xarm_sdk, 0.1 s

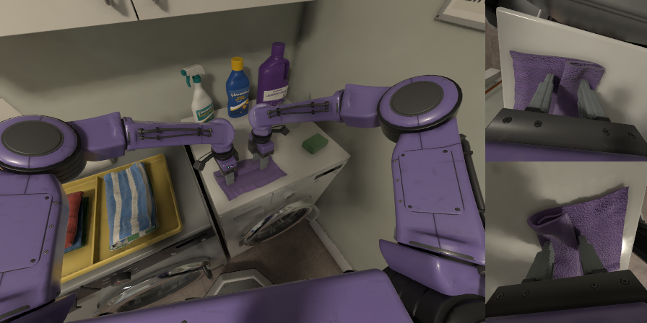R 533 -137 22, -6 -2 -100, -94 -35 7, 41. L 481 -3 22, -6 -2 -100, 93 35 -6, 41. Base. Head -8 52. Camera 122 -10 565, 61 -9 -79, -14 -99 0
right.set_servo_cartesian([532.8, -137.2, 21.7, 176.2, 0.0, -69.8])
right.set_gripper_position(373)
left.set_servo_cartesian([480.7, -3.0, 21.7, -176.3, 0.0, 110.6])
left.set_gripper_position(370)
base.move(0.0, 0.0, 0.0)
head.move(-8.0, 52.1)

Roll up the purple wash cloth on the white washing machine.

right.set_servo_cartesian([542.6, -134.4, 18.5, 175.1, 0.1, -69.8])
right.set_gripper_position(327)
left.set_servo_cartesian([489.8, 0.9, 16.5, -174.8, -0.3, 110.6])
left.set_gripper_position(325)
base.move(0.1, 0.0, 0.0)
head.move(-7.9, 52.1)
